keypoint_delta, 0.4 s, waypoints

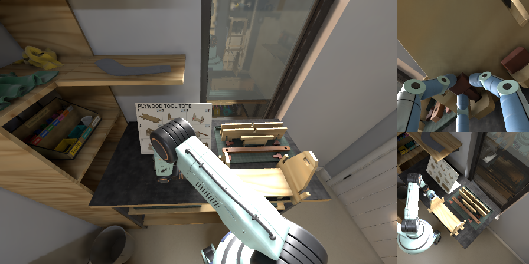R 86 623 334, 100 -1 3, 2 97 -24, 24, tips 0 -19 146, 17 9 146, -19 10 147. Base. Camera 696, 0 72 70, 100 0 0

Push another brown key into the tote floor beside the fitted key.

R500506500500516496499486503t500510495i485494493m517492492 B500500500
